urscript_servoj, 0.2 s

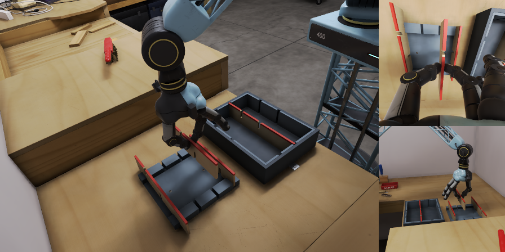R joints -32 47 -36 96 32 53 152, 737 87 146, -8 -2 -100, -98 -20 9, 0, tips 0 -11 175, 30 102 173, 0 11 178, -30 102 173. Torso joints 544. Camera 885 561 614, -24 -73 -65, -91 40 -12
servoj([-0.5638, 0.8211, -0.6281, 1.6728, 0.5525, 0.9269, 2.6447])
rq_move(255)
set_thumb([0.000, -0.011, 0.175])
set_index([0.030, 0.102, 0.173])
set_middle([0.000, 0.011, 0.178])
set_ring([-0.030, 0.102, 0.173])
set_torso([0.544])

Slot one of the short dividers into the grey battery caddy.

servoj([-0.5673, 0.7757, -0.6141, 1.7223, 0.5118, 0.9100, 2.5427])
set_thumb([0.000, 0.016, 0.159])
set_index([0.030, 0.097, 0.175])
set_middle([0.000, -0.031, 0.150])
set_ring([-0.030, 0.097, 0.175])
